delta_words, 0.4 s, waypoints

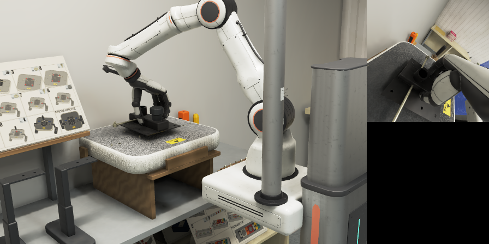R -149 439 1627, 0 100 1, 73 -1 68, 50, tips 22 31 177, 30 102 178, 6 102 179, -17 102 173, -39 100 155. Base. Camera 748, -1 27 96, 100 3 0

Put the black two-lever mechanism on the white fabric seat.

R down 4 tipaway 0 close 15t500540488i499480496m500487496r501494499l500500500 B500500500
